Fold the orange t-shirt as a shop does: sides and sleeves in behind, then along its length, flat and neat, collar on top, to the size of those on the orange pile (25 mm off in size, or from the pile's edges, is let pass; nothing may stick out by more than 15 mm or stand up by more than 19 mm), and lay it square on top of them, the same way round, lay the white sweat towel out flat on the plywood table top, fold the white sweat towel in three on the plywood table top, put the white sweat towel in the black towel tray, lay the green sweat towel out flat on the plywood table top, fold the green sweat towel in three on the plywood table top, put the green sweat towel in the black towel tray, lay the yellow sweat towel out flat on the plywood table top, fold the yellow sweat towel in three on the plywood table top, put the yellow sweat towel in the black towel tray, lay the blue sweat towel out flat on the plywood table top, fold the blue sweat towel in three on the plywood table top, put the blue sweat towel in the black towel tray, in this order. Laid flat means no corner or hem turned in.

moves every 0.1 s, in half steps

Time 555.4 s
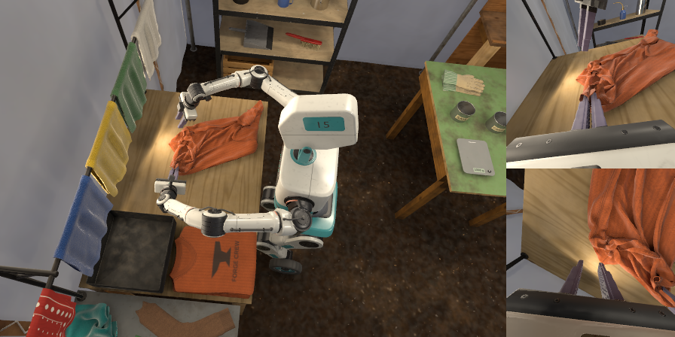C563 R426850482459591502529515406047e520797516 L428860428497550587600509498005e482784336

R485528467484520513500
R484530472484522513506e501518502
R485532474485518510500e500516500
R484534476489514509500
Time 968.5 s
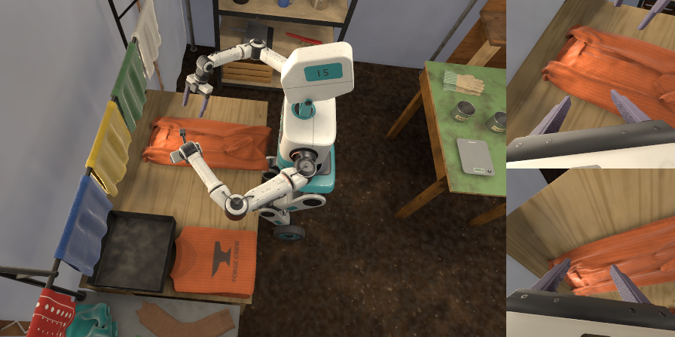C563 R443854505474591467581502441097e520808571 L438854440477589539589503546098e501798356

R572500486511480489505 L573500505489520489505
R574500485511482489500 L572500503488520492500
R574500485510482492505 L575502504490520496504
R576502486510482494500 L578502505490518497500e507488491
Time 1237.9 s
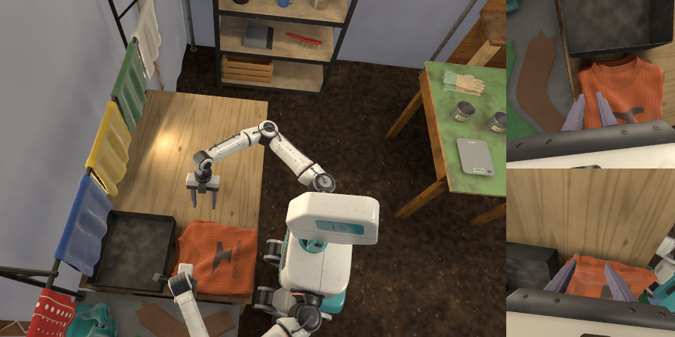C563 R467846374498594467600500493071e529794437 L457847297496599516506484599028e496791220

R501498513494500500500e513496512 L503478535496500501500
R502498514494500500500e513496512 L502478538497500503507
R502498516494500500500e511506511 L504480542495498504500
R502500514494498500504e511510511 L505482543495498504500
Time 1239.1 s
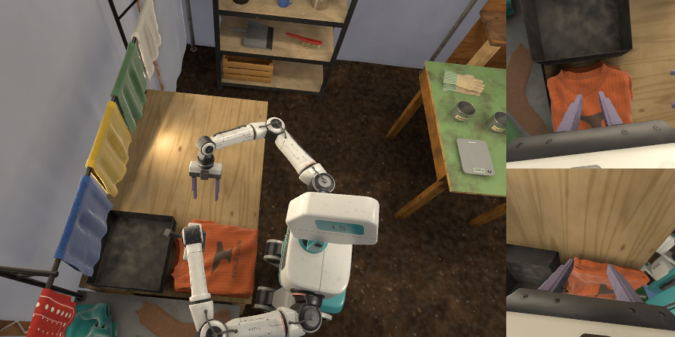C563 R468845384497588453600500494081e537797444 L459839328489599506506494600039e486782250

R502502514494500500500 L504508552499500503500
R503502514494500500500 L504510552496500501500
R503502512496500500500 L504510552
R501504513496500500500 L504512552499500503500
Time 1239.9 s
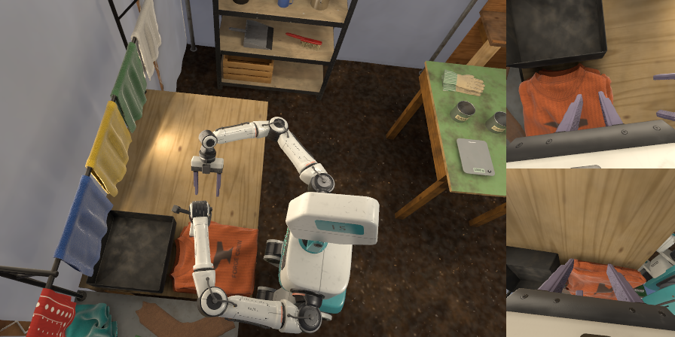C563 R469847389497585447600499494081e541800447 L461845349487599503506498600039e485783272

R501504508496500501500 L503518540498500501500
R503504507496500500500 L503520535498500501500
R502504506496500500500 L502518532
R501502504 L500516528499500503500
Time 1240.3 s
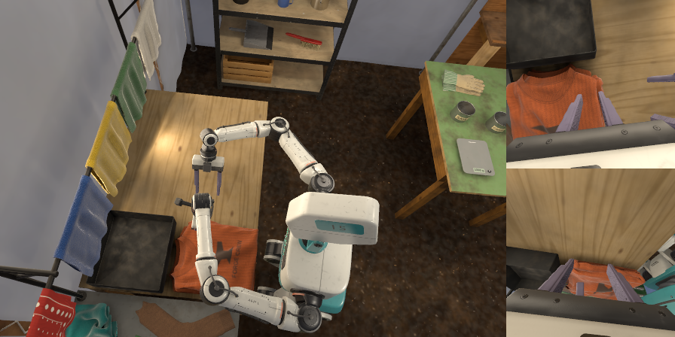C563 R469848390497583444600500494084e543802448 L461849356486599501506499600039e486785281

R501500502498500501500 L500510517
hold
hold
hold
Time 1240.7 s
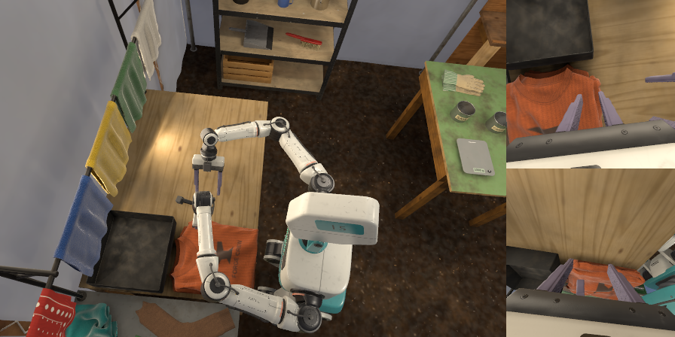C563 R469848391497583444600500494084e543802448 L461850358486599501506500600039e486786284

hold
hold
L502506499499500498500
L501512497
L499516498501500497500
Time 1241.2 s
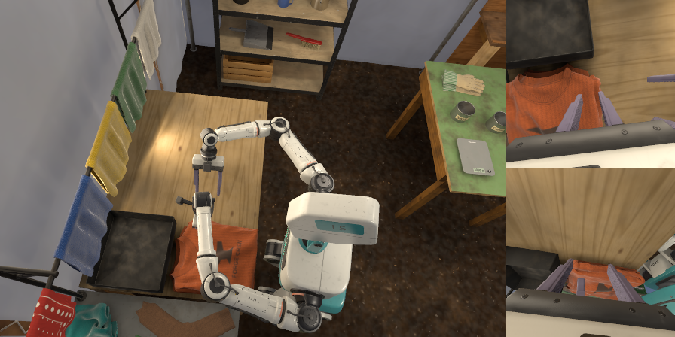C563 R469848391497583444600500494084e543802448 L462852358487599501506500600039e486786284

L497516499500500496500
L500518500
L502522499499500496500
L499522498500500496500
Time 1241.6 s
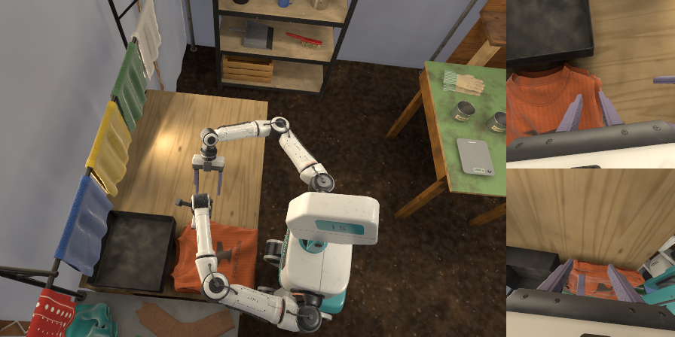C563 R469848391497583444600500494084e543802448 L462856357490599501506500600039e486789284

L499522498500500496503
L499520498
L500518500499500498500
L499516498499500496500
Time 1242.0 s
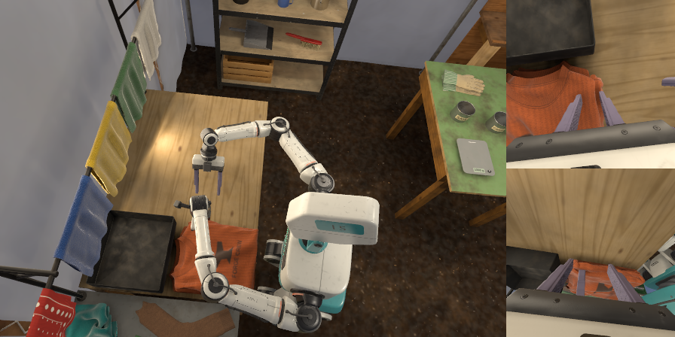C563 R469848391497583444600500494084e543802448 L461860357492600500506500600042e486791284

L499512498
L500506500
L500502500502500499500
L500500500502500499497
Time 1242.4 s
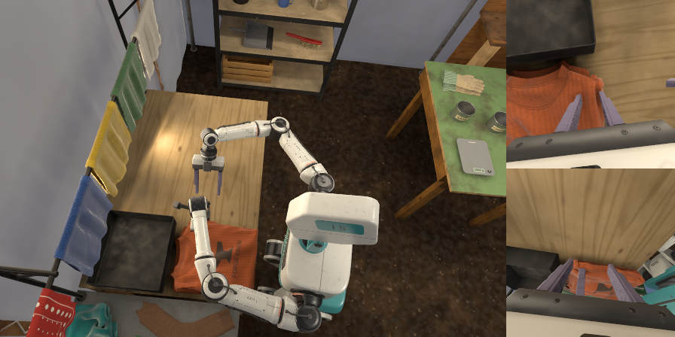C563 R469848391497583444600500494084e543802448 L461861357493600501506500600042e486792284

L500500500
hold
hold
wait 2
L500500500498500501496
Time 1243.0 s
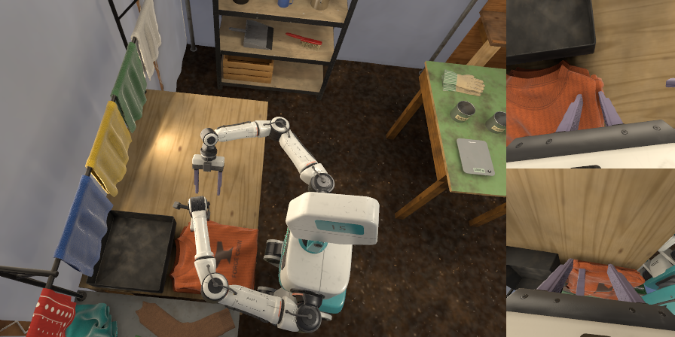C563 R469848391497583444600500494084e543802448 L461861357493600501506500600039e485793284

L498500501498502501490
hold
L500500500500500500500
hold
hold
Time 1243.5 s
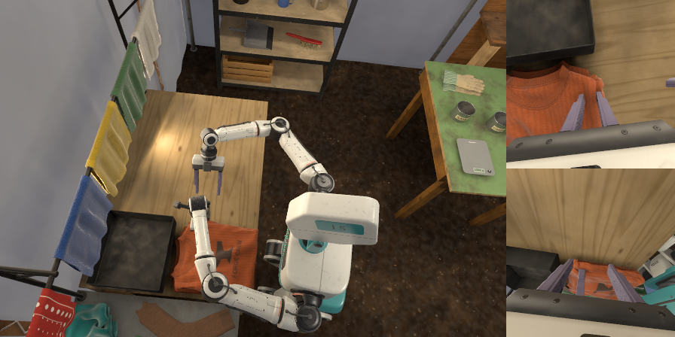C563 R469848391497583444600500494084e543802448 L461861357493600500506500600029e486792285

L500500500500500500494
L499500498
hold
hold
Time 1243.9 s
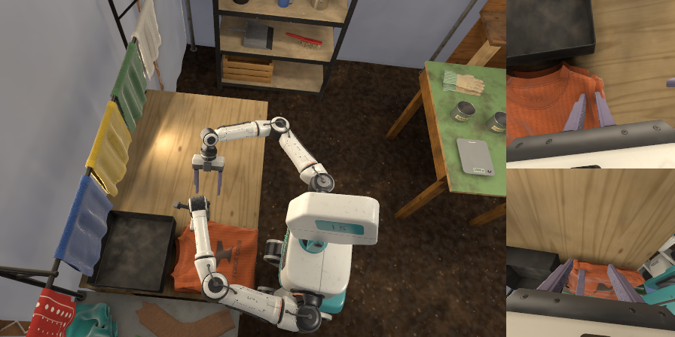C563 R469848391497583444600500494084e543802448 L461861357493600500506500600023e486792284

L500500500500500500494
hold
hold
hold
L500500500500500500494
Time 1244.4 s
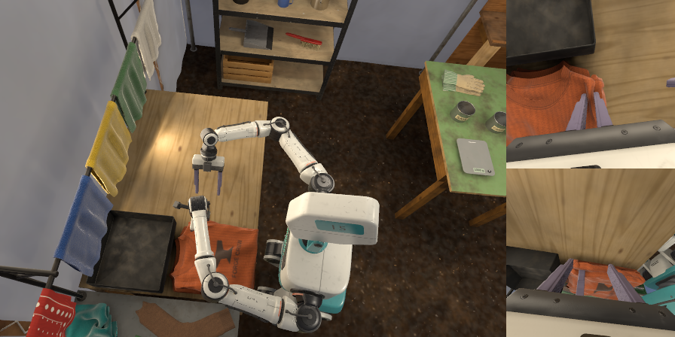C563 R469848391497583444600500494084e543802448 L461861357493600500506501600011e486792284

hold
L500500500500500500496
hold
L499500498500500500495
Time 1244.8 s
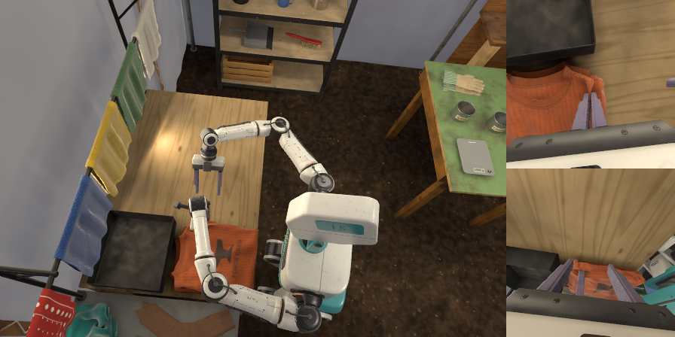C563 R469848391497583444600500494084e543802448 L461861357493600500507501600004e486792284

hold
hold
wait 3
L501500497
hold
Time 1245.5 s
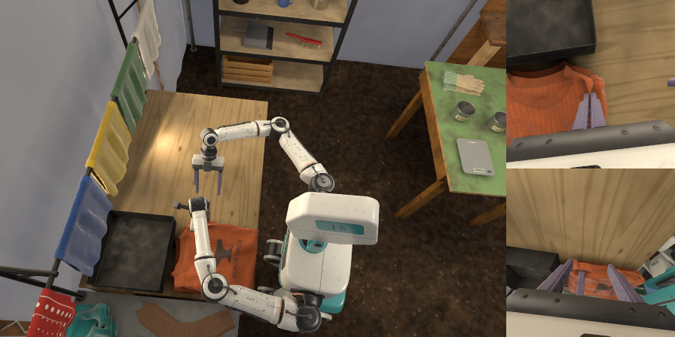C563 R469848391497583444600500494084e543802448 L461861356493600500507500600004e485792284

hold
L500498500
hold
hold
hold
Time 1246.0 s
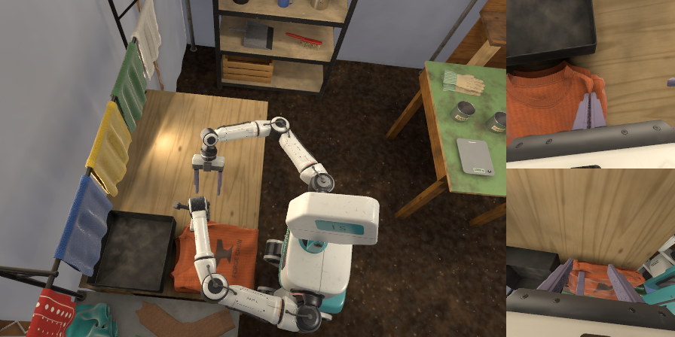C563 R469848391497583444600500494084e543802448 L461861356493600500506500600004e485792284

L499496498
L499490496502500499500
L500486496504500500500
L500484496
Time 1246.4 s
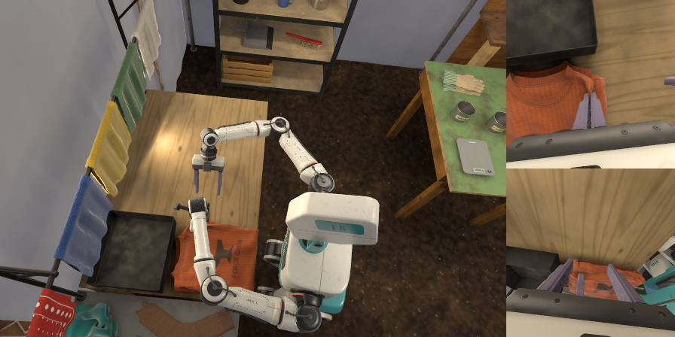C563 R469848391497583444600500494084e543802448 L461859356493600502507498600003e485791282

L500482494502498499500
L500480494504498499500
L498482494
L499484496504500499500
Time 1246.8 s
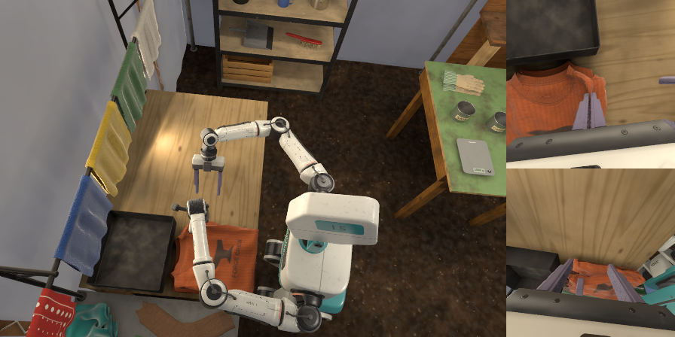C563 R469848391497583444600500494084e543802448 L461855354493600504506496600003e485790279

L500486496
L500488496503500501500
L499492498
hold
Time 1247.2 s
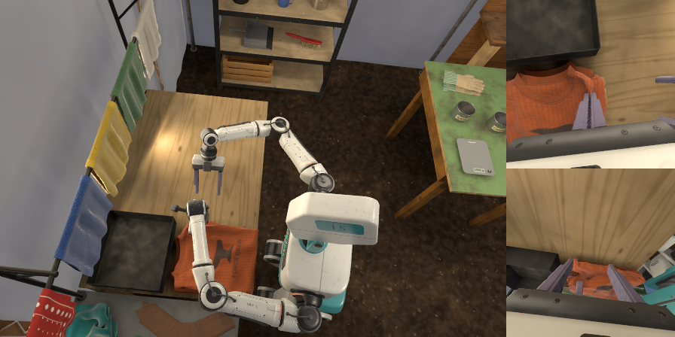C563 R469848391497583444600500494084e543802448 L461853354493600506506495600003e484789277

hold
hold
L503496497502500499500e501488491
L506490493504500499500e500486483
R500500500 L506484489506500500500e497494475
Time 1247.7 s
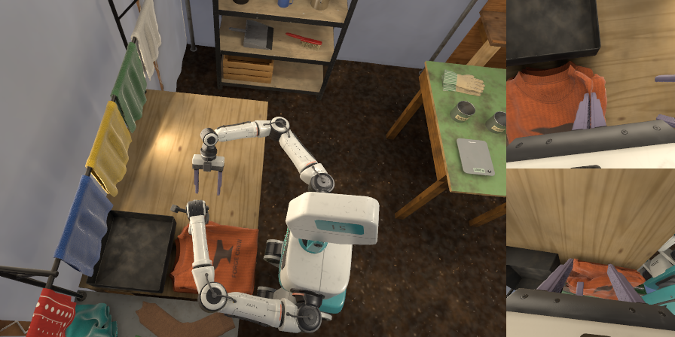C563 R469848391497583444600500494084e543802448 L461852353493600507506493600004e484787275

L508484488506500500500
L508484488506500500500
L508482488506500498500
L510480487507500497500
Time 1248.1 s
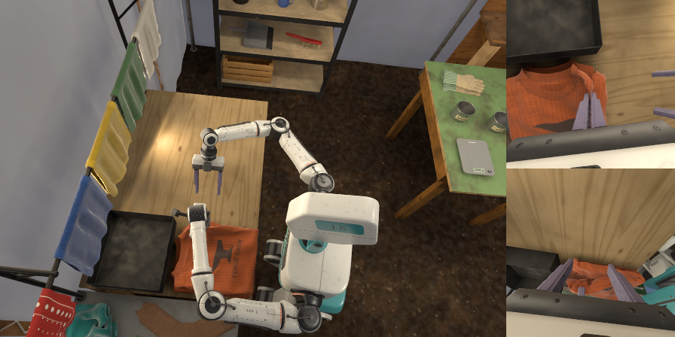C563 R469848391497583444600500494084e543802448 L463848350494599512506489599004e484786269

L511480485508500499500
L512482482508500499500
L512482482508500499500
L512482482508502499500
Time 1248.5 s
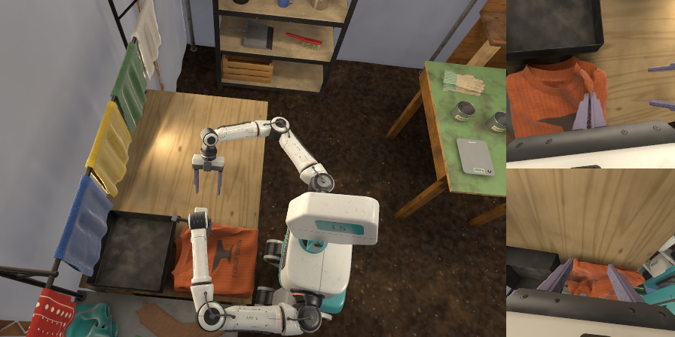C563 R469848391497583444600500494084e543802448 L466844347494598518506482598004e484785261

L513482480508502499500
L513482480510500498500
L513482480510500498500
L515484479508500499500
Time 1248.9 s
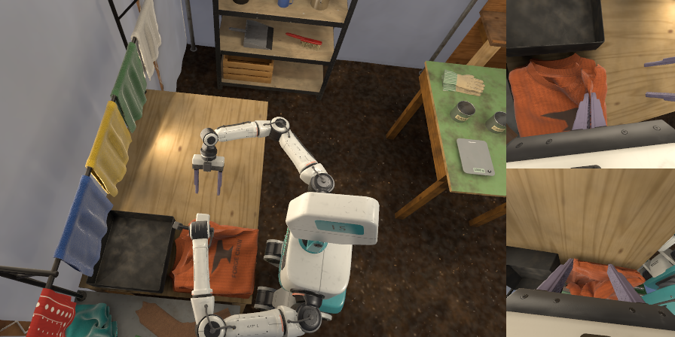C563 R469848391497583444600500494084e543802448 L469840342495597525506475597004e485785252

L515486479508500499500
L515484479510500498500
L515486479510500498500
L515488479508500499500
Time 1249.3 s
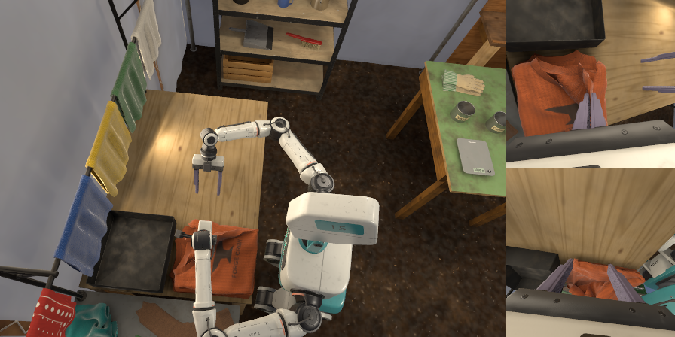C563 R469848391497583444600500494084e543802448 L472837338495595532506469595003e486786243

L514488481508500499500
L514490481508500499500
L512490482506500500500
L510490483506500500500
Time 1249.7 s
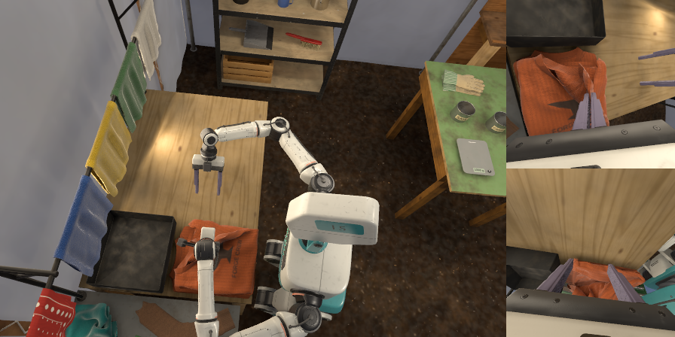C563 R469848391497583444600500494084e543802448 L475834334495593537506464593003e489787236

L510492483506500498500
L511496485506500498500
L508496488504500500500
L504496494
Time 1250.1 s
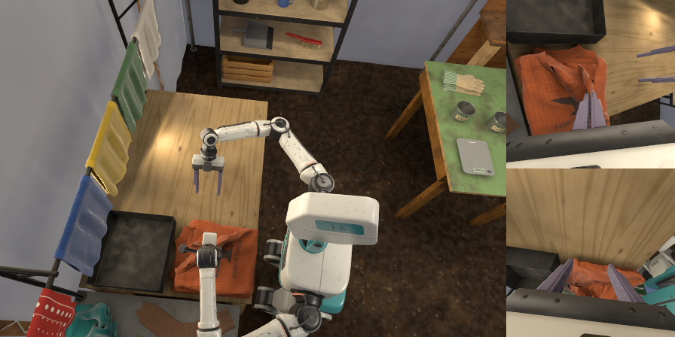C563 R469848391497583444600500494084e543802448 L477833330496591540505460591003e491788231

L501498497502500499500
hold
L500500500
hold
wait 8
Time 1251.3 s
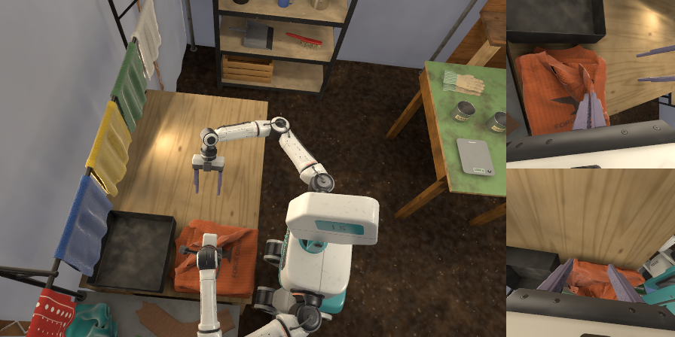C563 R469848391497583444600500494084e543802448 L477833330496591541505459591003e491789230

hold
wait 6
R499500496501494504500
R498500494505490507497
R498500490505486507500
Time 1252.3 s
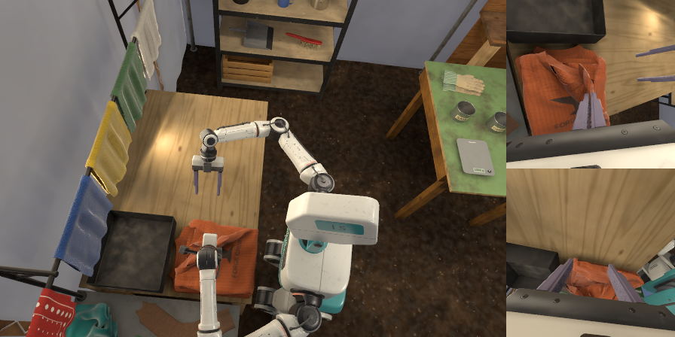C563 R469848390497584445600503499083e542802448 L477833330496591541505459591003e491789230

R498500490506486509500
R496500489506484509500 L502500499
R496500489504482511495e491494495
R496500489504482511500e491490495 L501498497503500501500
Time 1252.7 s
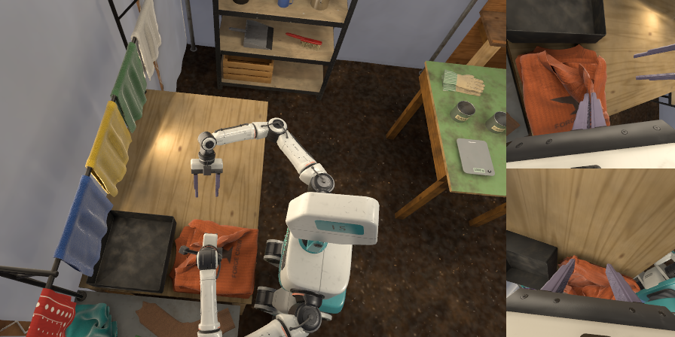C563 R468848387498585448599510512076e540801446 L477833330496591541505459591003e491789230

R497500486506482510497
R496500484507480512500 L501500497
R496500484507480512500
R495500483507478512500
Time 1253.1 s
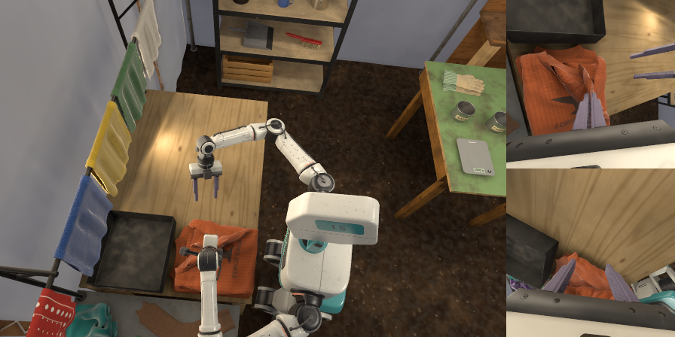C563 R467848384498588452595517527073e538800445 L477833329496591542506459591003e491789229

R494500481508476514494 L501500497
R494500481508476514500 L501500497
R494500481508478514497
R496500480508476514500 L502500499
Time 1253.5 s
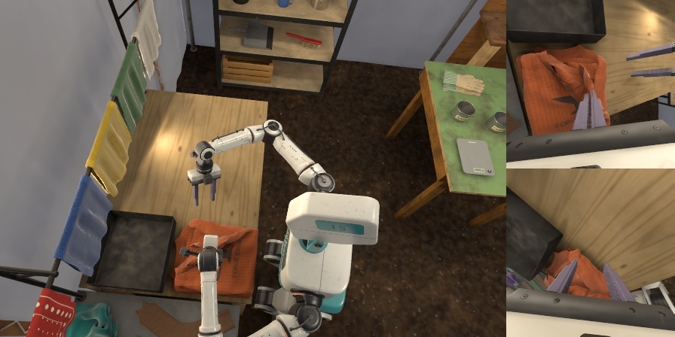C563 R466848380496590457586525545064e535800442 L478833329496591542506459591003e492789229

R496500480508476514497 L503500497502500499500
R495500478508476514500
R493500477509474516500 L501500497
R495502476510474513500 L501500497
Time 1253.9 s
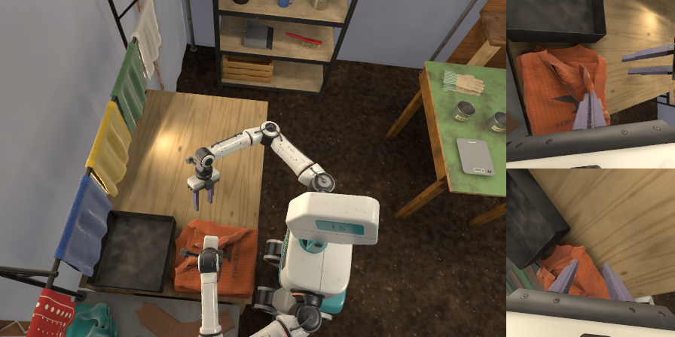C563 R465848375494592462572530562061e532799440 L478833328496591542505458591003e492789228

R495502476511474511495
R495502476512474508500e478486479 L501500497503500501500
R495504476512474508500 L503500497
R494504474512474508500
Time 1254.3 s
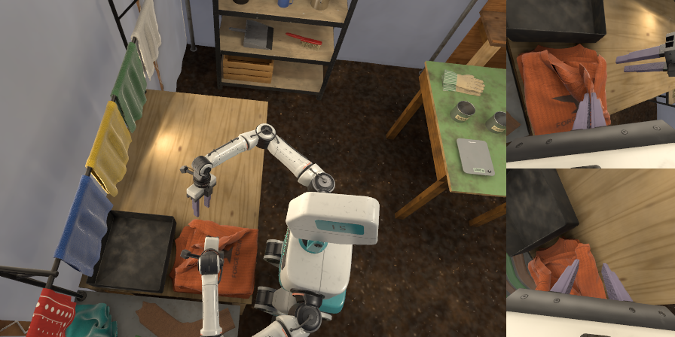C563 R464848370495595469556528578056e527797435 L479833328495590543506457590003e493789226

R497506475512476508496 L501500497
R497506475512476508500
R497506475512476508500 L501500497
R494506474512478508500
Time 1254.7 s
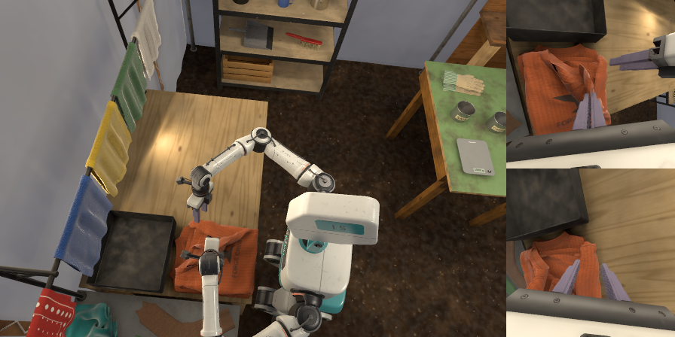C563 R463850364494597477539523589052e523796430 L479833327495590543506457590003e493789226

R495508476511478506496 L501500497502500499500
R497508475511478506500
R497508477509480507500 L501500497
R495508478509482507500
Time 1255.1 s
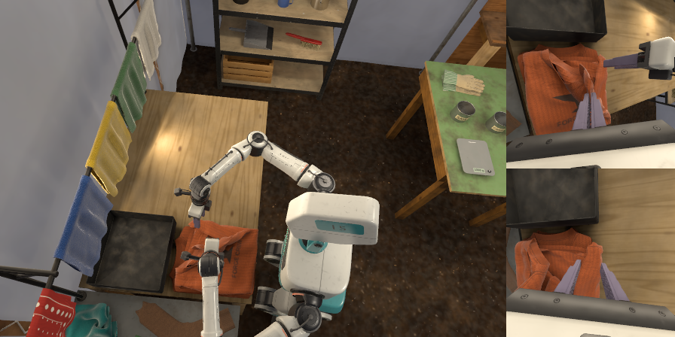C563 R462852359492598484524518596048e519795425 L479833327496590544505457590003e493790225

R496508480509482505497 L502500499
R496506480509482505500 L501500497
R497506482507484506500 L501500497
R498506484506486504500e491488482
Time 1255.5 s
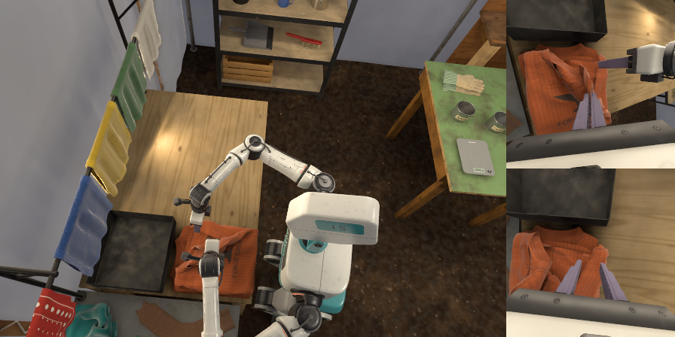C563 R461853355490599489511513599045e516795420 L479833326496590544506457590003e493790225

R498506486506488504500e491492484 L502500499
R498502490e494498490
hold
R500500500500500500500
hold
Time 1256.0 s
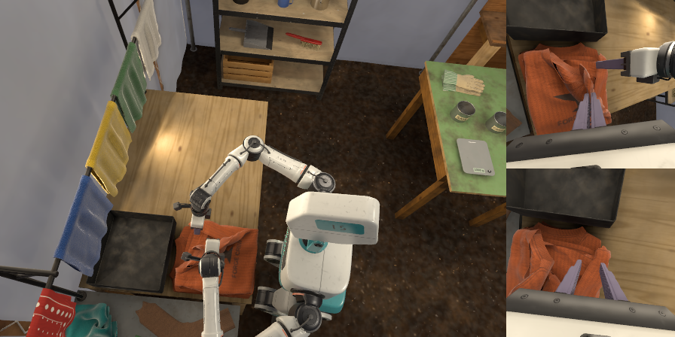C563 R461854353489599491506510599045e515793418 L479833326496590544506457590003e494790225

R500500500
R500504500
R502508499502500499497
R504514500504500499500
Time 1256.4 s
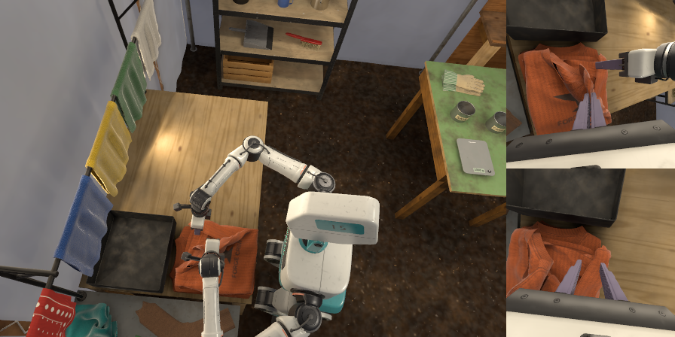C563 R461855353489599491506509599045e515794418 L479833326496590544505457590003e494790225

R504518499504500499500
R504520499506500498500
R504520499506500498500
R506522498506500498500
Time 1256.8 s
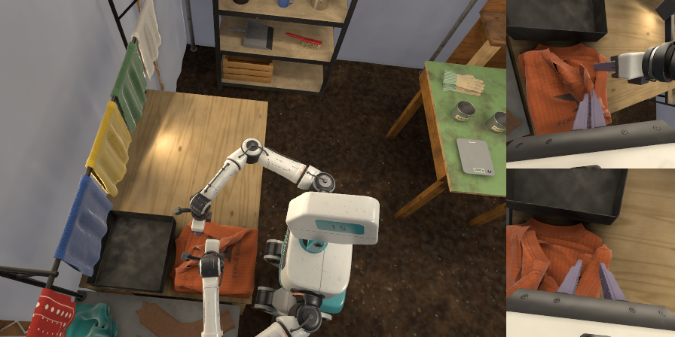C563 R462859353491599495506505600042e514795416 L479833326496590544506457590003e494790225

R504522500506500498497
R504520499506500498500
R504518499504500499500
R504518499504500499500
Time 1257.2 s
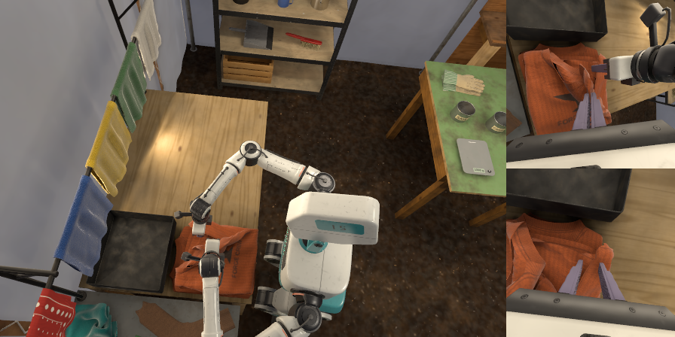C563 R463863353492600499506502600039e513797414 L479833326496590544506457590003e494790225

R504516499504500499500
R502510499504500499497
R502504499502498499496
hold
